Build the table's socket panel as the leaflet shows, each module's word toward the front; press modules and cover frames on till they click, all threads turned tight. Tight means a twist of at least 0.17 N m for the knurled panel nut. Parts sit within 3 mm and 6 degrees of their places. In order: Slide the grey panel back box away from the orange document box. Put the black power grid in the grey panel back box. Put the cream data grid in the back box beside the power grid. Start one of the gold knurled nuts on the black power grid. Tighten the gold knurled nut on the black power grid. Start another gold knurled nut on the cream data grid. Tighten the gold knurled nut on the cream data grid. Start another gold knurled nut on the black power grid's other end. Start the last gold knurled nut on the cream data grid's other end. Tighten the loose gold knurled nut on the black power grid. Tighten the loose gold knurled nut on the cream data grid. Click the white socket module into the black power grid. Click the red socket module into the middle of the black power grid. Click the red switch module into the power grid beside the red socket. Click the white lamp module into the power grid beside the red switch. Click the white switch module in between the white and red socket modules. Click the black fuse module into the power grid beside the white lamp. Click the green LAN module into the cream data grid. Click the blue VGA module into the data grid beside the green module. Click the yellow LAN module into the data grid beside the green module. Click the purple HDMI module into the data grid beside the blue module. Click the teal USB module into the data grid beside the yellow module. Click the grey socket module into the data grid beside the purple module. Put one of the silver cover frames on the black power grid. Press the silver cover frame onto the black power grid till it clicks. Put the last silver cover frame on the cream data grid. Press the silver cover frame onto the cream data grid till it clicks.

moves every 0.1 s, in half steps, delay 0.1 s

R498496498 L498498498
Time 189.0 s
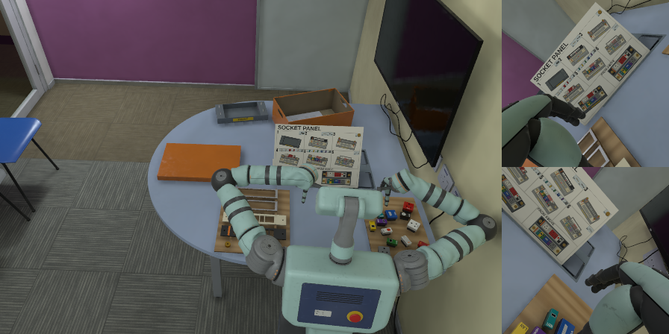C543 R638797529500600500510500600080t513490603i518589604m503590605e696764461 L555788524500600500490500401081t513510603i518411604m503411605e478755504

B500502500
B499508499
B497515497
L492496497 B496522495
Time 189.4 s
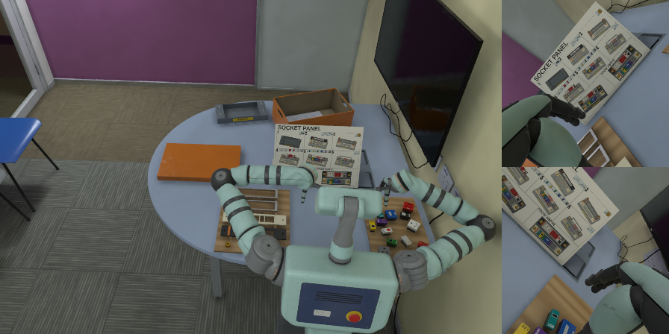C543 R637797529500600500510500599080t513490603i518589604m503590605e694764461 L554788524499600500490500401081t513510603i518411604m503411605e477755504

B495530494
B494537493
B493543492
B492550490
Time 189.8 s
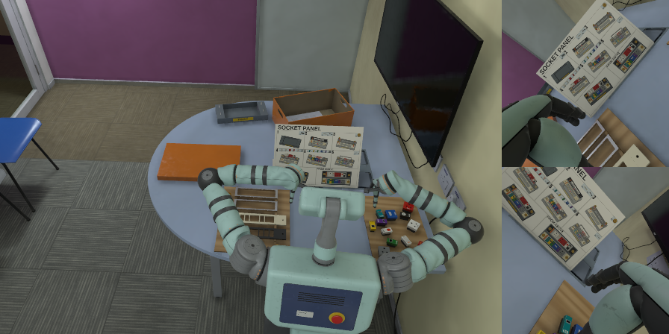C543 R624797526500600500512500599080t513490603i518589604m503590605e683764459 L541788524500600500488500401081t513510603i518411604m503411605e465755505

B491555489
R496496498 B490559489
B490563488
B490566487
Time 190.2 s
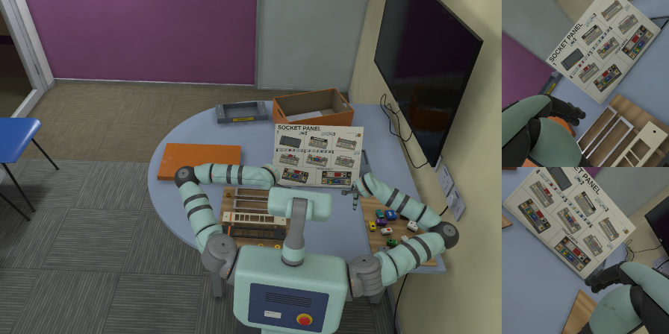C543 R600797522500600500516500599080t513490603i518589604m503590605e654764452 L517788523500600500484500401081t513510603i518411604m503411605e439755507

B489568487
B489569487
B489569486
B489570486
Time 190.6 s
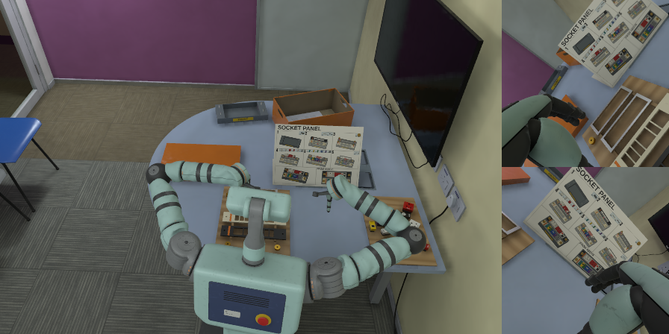C543 R574797519500600500520500598080t513490603i518589604m503590605e625764447 L491788524500600500480500402081t513510603i518411604m503411605e413755511

B489568487
B490566487
B490563488
B490559489
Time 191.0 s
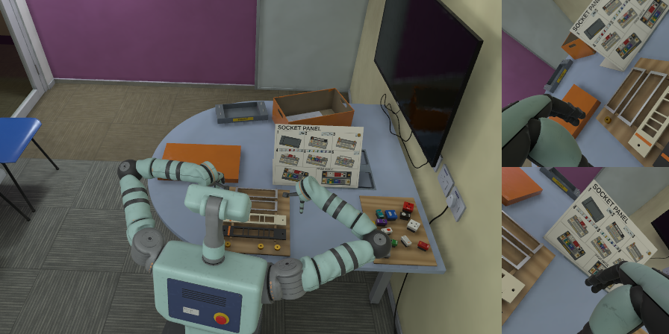C543 R552797518500600500523500597080t513490603i518589604m503590605e603764444 L469788525500600500476500403081t513510603i518411604m503411605e393755515

B491555489
B492550490
B493544492
B494537493
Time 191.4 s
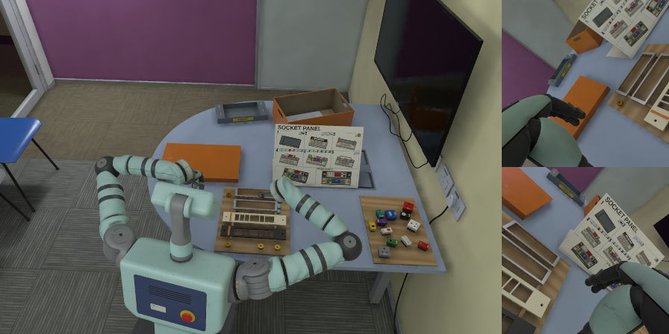C543 R531796517500600500526500596080t513490603i518589604m503590605e580764441 L448788527500600500473500404081t513510603i518411604m503411605e372755519

B495530494
B496524495
B497517497
B499508498
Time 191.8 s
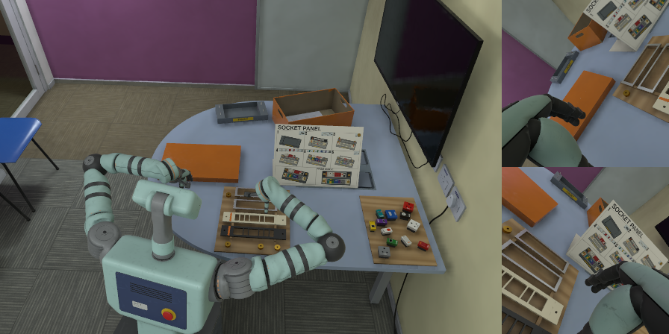C543 R521797517500600500528500596080t513490603i518589604m503590605e566764440 L438788528500600500472500404081t513510603i518411604m503411605e360755522

B500503499
B502506499
B504513498
B506520496
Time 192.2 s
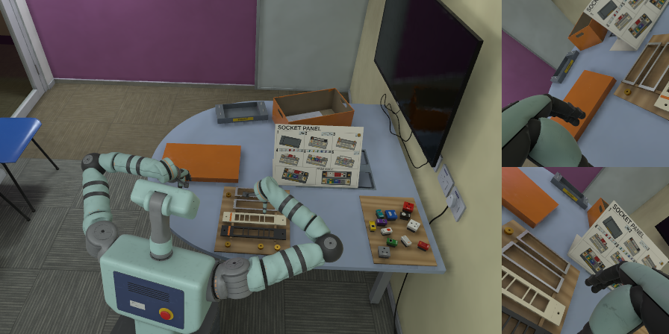C543 R520797517499600500528500596080t513490603i518589604m503590605e563764441 L437788529499600500471500404081t513510603i518411604m503411605e357755523

B509526495
B511533495
B512539493
B514544492
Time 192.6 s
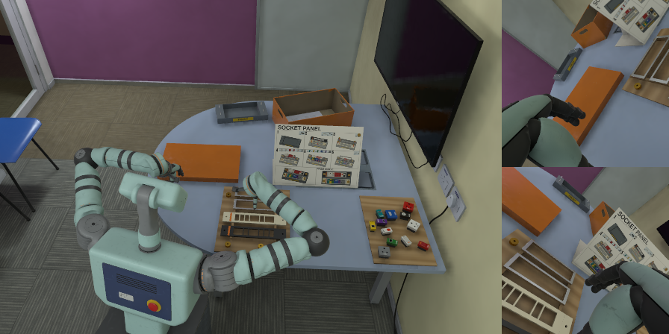C543 R509797524500600500530500595080t513490603i518589604m503590605e554764446 L427788537500600500470500405081t513510603i518411604m503411605e349755531

B515549491
B517554491
B518559490
B519562489
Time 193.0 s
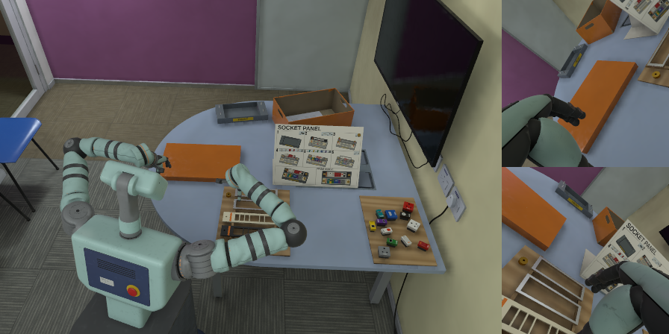C543 R493797535500600500533500595080t513490603i518589604m503590605e536764455 L411788550500600500467500406081t513510603i518411604m503411605e334755545

B520564489
B521566489
B522567488
B522567488
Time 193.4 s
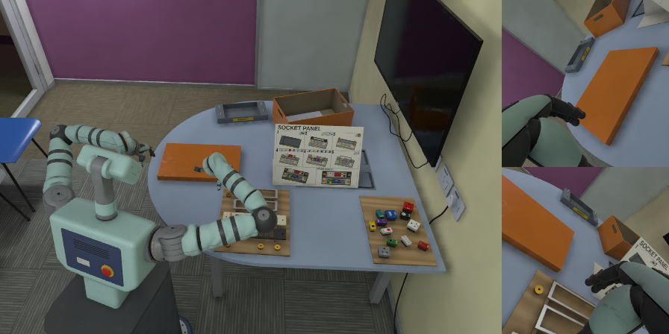C543 R473797549500600500536500593080t513490603i518589604m503590605e513764468 L391788567500600500464500407081t513510603i518411604m503411605e314755565

B521568488
B521567488
B521565489
B520563489
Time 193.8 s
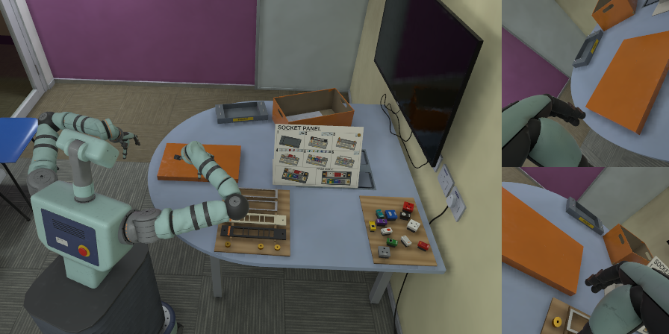C543 R449796567500600500540500592080t513490603i518589604m503590605e484764486 L368788589500600500460500408081t513510603i518411604m503411605e289755592

B519560490
B517556490
B516552491
B515547492
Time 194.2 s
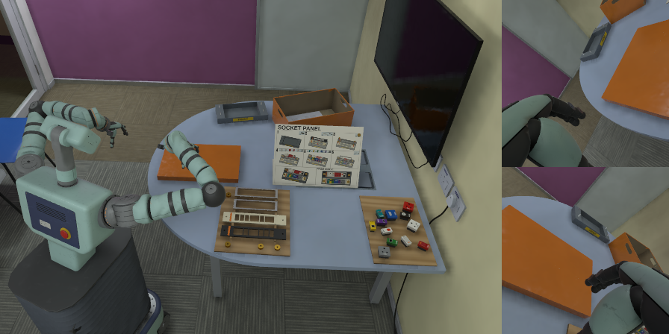C543 R432797582500600500542500591080t513490603i518589604m503590605e464764499 L352788605500600500457500410081t513510603i518411604m503411605e273755611

B513542493
B511536494
B509530494
B507523495
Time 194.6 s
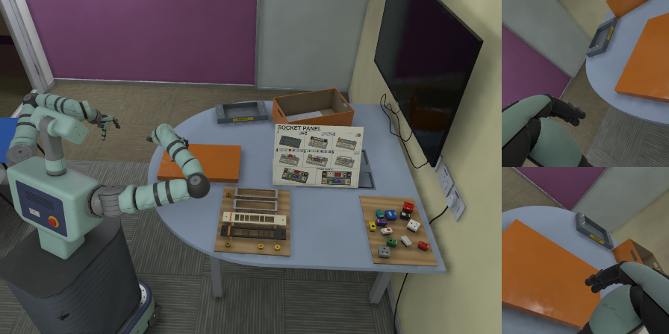C543 R422797591500600500544500590080t513490603i518589604m503590605e454764506 L342788616500600500456500410081t513510603i518411604m503411605e265755622

B505516497
B503510499
B502504499
B504503499
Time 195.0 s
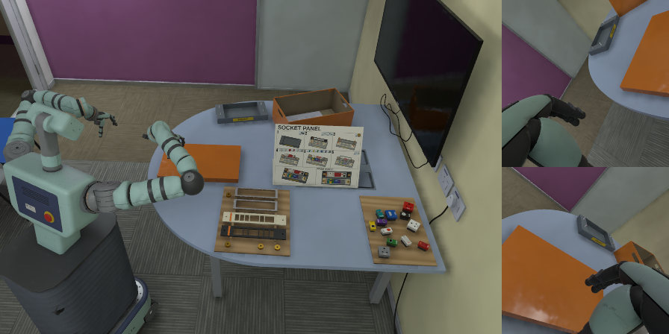C543 R418797594500600500545500589080t513490603i518589604m503590605e448764510 L339788620500600500455500411081t513510603i518411604m503411605e260755628

B510506498
B516510497
B522514495
B528518494
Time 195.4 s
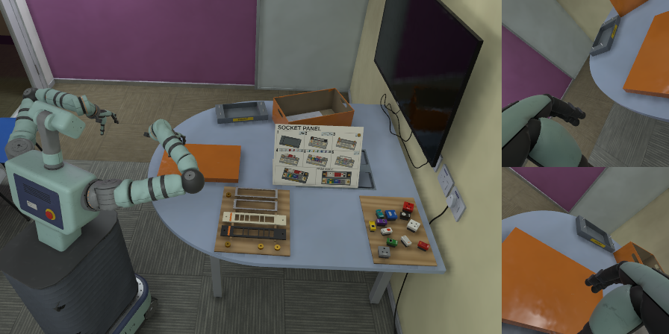C543 R419797600500600500546500589080t513490603i518589604m503590605e448764517 L340788627500600500454500411081t513510603i518411604m503411605e260755636

B533522493
B538526491
B543529490
B547531490
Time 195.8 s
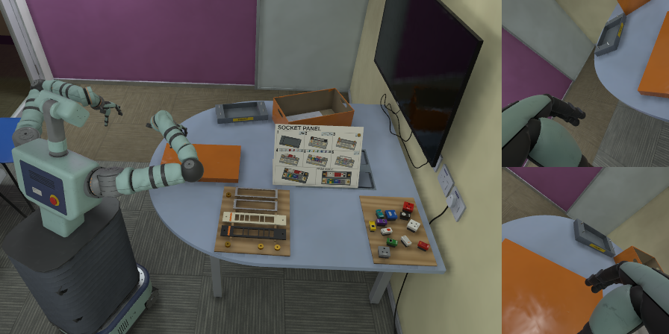C543 R419797617500600500548500588080t513490603i518589604m503590605e445764533 L340788646500600500452500412081t513510603i518411604m503411605e262755657

B550533489
B554535488
B556537488
B558539488
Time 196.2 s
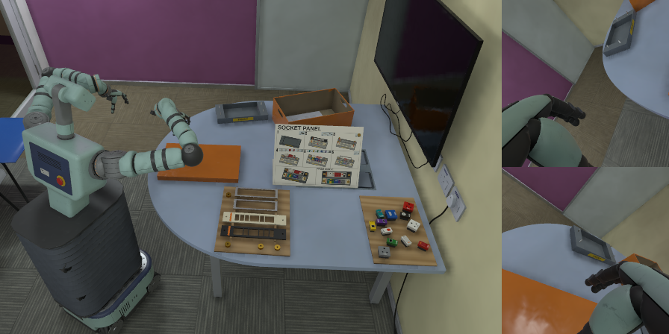C543 R420797638500600500551500586080t513490603i518589604m503590605e444764550 L342788669500600500449500414081t513510603i518411604m503411605e263755679

B559539487
B559539487
B559539487
B558538487
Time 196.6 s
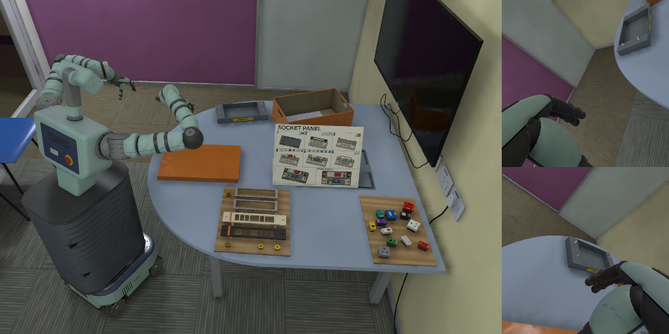C543 R421797665500600500554500584080t513490603i518589604m503590605e442764575 L345788699500600500446500416081t513510603i518411604m503411605e267755711

B557537488
B555536488
B551534489
B548532490
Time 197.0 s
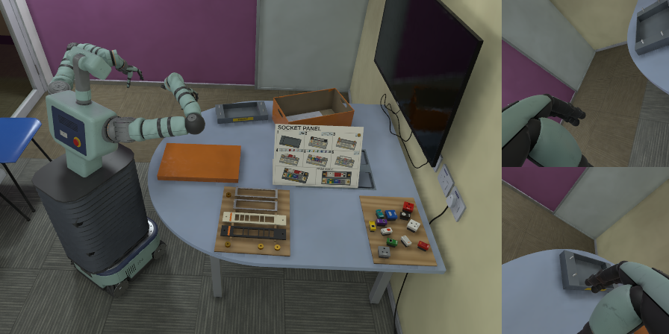C543 R424797690500600500557500582080t513490603i518589604m503590605e441764600 L349788727500600500443500418081t513510603i518411604m503411605e271755743

B544529490
B540526491
B535523493
B529520494
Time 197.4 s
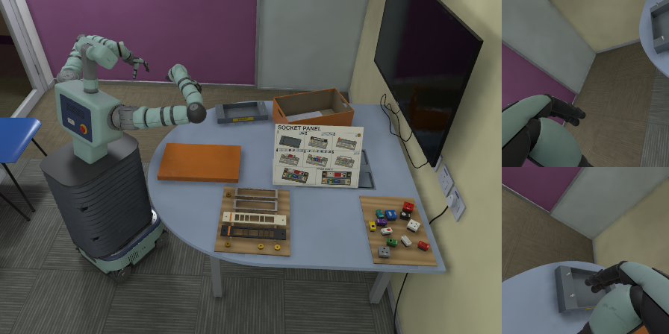C543 R426797709500600500559500580080t513490603i518589604m503590605e441764619 L352788748500600500440500420081t513510603i518411604m503411605e276754767

B523516495
B518512496
B512508497
B506504498
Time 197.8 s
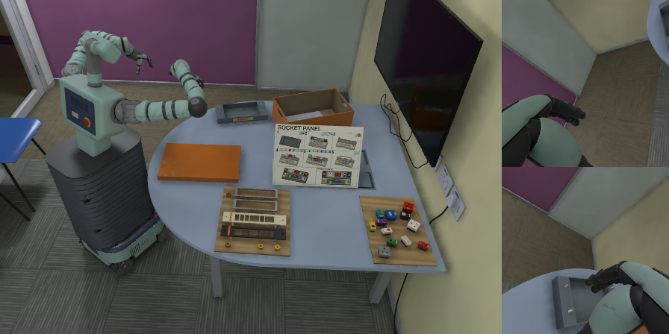C543 R428797719500600500561500580080t513490603i518589604m503590605e442764630 L354788759500600500439500421081t513510603i518411604m503411605e278754781

hold
hold
hold
hold
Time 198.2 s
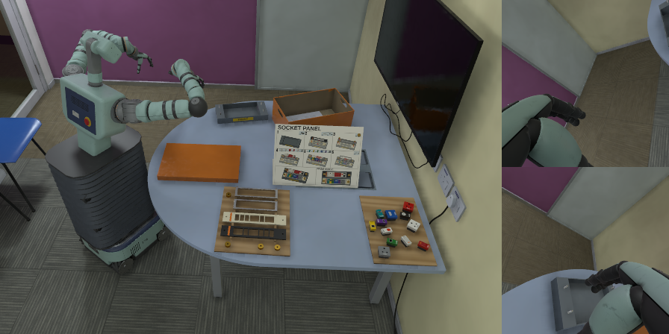C543 R428796719500600500561500579080t513490603i518589604m503590605e442764632 L355788759500600500439500421081t513510603i518411604m503411605e279754783

hold
hold
R494500499500502504500
R486506499501504512500
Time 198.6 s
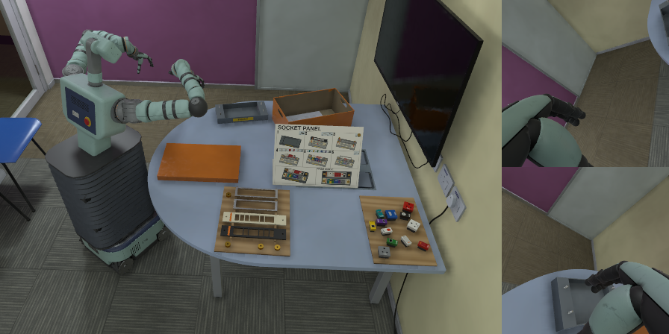C543 R428797720499600500561501579080t513490603i518589604m503590605e442764632 L355788760500600500439500421081t513510603i518411604m503411605e279755783

R476514500502506520500e502508500
R466522502501510530500e502504500
R455526503502514542500e502510502
R445526504500520554500e502512502
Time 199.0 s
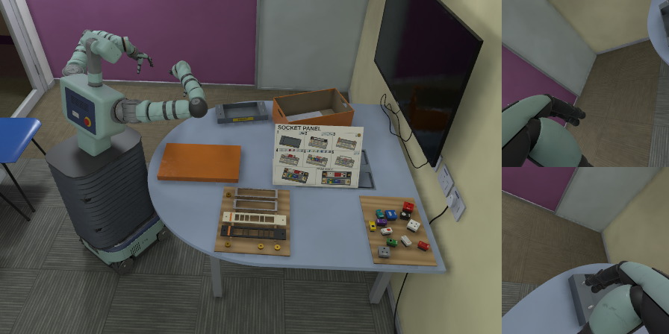C543 R422801720480598501565512575080t513490603i518589604m503590605e442765632 L355788760500600500439500421081t513510603i518411604m503411605e279755782

R435526503497526566500e502514502
R427520504496534576500e502518500
R421512510493542584500e502518504
R418494518490548593500e501520506
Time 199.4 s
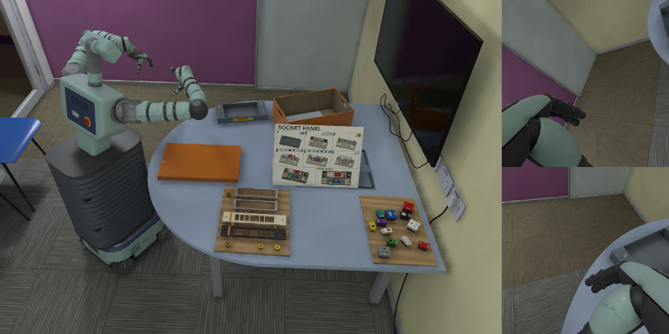C543 R406806721435576509564548560080t513490603i518589604m503590605e442768632 L355788760500600500439500421081t513510603i518411604m503411605e279755782

R421472526487554603500e502524502
R430452535486560611500e502526500
R447428547484564619500e502526502
R470408555481566629500e502528502
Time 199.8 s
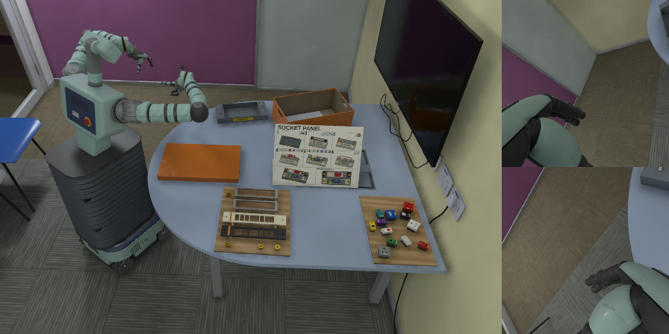C543 R389797729409513540527591531080t513490603i518589604m503590605e442772632 L355788760500600500439500421081t513510603i518411604m503411605e279755782

R498396560478570636500e500528502
R530400557473570642500e500532500
R561416553469568648500e500534500
R586444545464564651500
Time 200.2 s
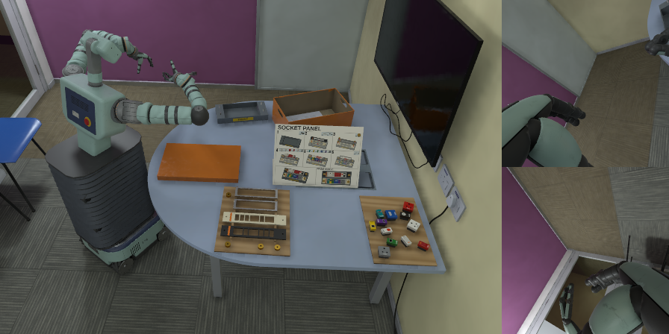C543 R393774744465453581443579521080t513490603i518589604m503590605e443777633 L355788760500600500439500421081t513510603i518411604m503411605e279755782

R601478533462562653500
R605516519462562651500
R596550502461560645500
R580576486462560637500
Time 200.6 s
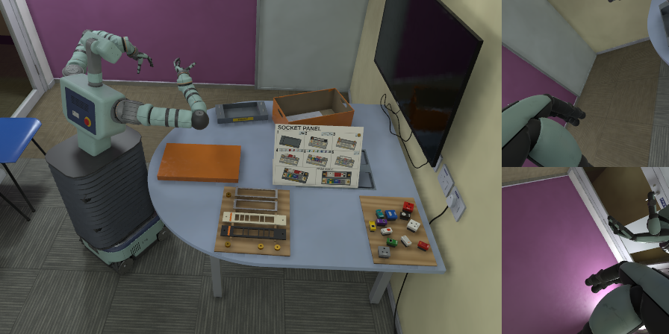C543 R418774751547491588412495547080t513490603i518589604m503590605e442783633 L355788760500600500439500421081t513510603i518411604m503411605e279755782

R561590474462560629500e496530502
R540598460464558617500
R521598450463558603500
R506592444463554589500
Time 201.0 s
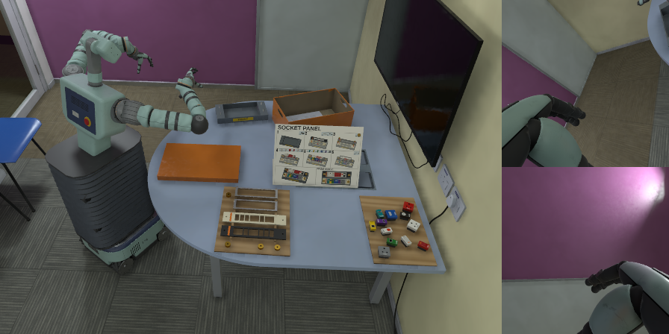C543 R431801742550571550478454586080t513490603i518589604m503590605e441790631 L355788760500600500439500421081t513510603i518411604m503411605e279755782

R494580441464550577500e496520502
R486568440465546565500e496522502
R482556444469540551500e498516504
R483544450472534539500e498514504
